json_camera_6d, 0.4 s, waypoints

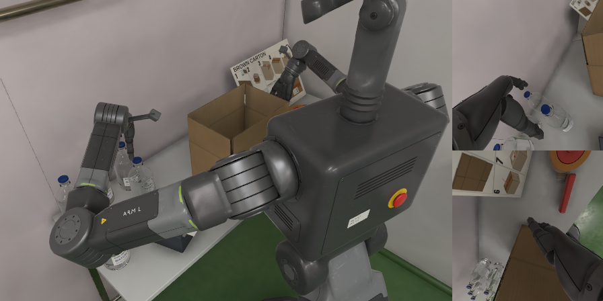R 131 -186 1354, -85 51 -14, 27 65 71, 27, tips 55 104 74, 26 138 103, 4 154 102, -18 145 97, -40 123 85. L -286 -26 1101, -2 67 74, 22 73 -65, 96, tips 15 12 123, 23 -106 124, 6 -106 125, -10 -40 66, -21 -39 59. Base. Camera 1705, -2 -77 -64
{"right": {"position": [0.131, -0.186, 1.354], "rotation": [-0.448, -0.568, 0.691, 0.273, 0.649, 0.710], "gripper": 0.027, "thumb": [0.055, 0.104, 0.074], "index": [0.026, 0.138, 0.103], "middle": [0.004, 0.154, 0.102], "ring": [-0.018, 0.145, 0.097], "little": [-0.040, 0.123, 0.085]}, "left": {"position": [-0.286, -0.026, 1.101], "rotation": [0.976, -0.149, 0.158, 0.217, 0.728, -0.651], "gripper": 0.096, "thumb": [0.015, 0.012, 0.123], "index": [0.023, -0.106, 0.124], "middle": [0.006, -0.106, 0.125], "ring": [-0.010, -0.040, 0.066], "little": [-0.021, -0.039, 0.059]}, "base": [0.000, 0.000, 0.000]}

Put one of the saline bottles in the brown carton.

{"right": {"position": [0.127, -0.186, 1.356], "rotation": [-0.448, -0.566, 0.692, 0.276, 0.648, 0.710], "gripper": 0.028, "thumb": [0.055, 0.104, 0.074], "index": [0.027, 0.143, 0.097], "middle": [0.004, 0.154, 0.102], "ring": [-0.017, 0.145, 0.097], "little": [-0.039, 0.123, 0.085]}, "left": {"position": [-0.290, -0.025, 1.105], "rotation": [0.976, -0.153, 0.156, 0.218, 0.726, -0.653], "gripper": 0.096, "thumb": [0.015, 0.012, 0.123], "index": [0.024, -0.107, 0.124], "middle": [0.006, -0.107, 0.125], "ring": [-0.010, -0.041, 0.066], "little": [-0.021, -0.039, 0.060]}, "base": [0.000, 0.000, 0.000]}
